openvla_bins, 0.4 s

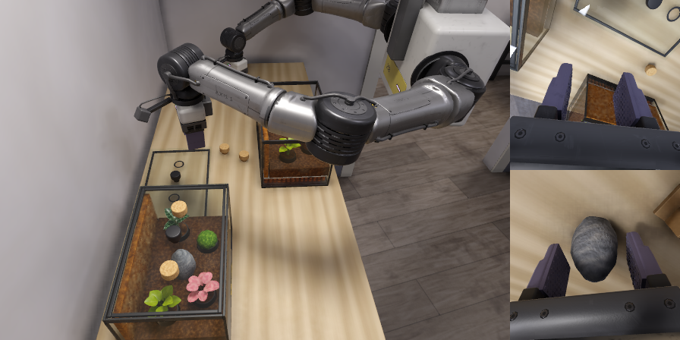R -79 -351 1359, 0 71 70, -73 -48 49, 64. L -142 -79 788, 0 72 70, -32 -66 68, 48. Base. Camera 739, 0 -72 -70

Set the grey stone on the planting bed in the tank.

128 138 138 128 127 129 161 128 128 128 128 128 128 130 128 128 128
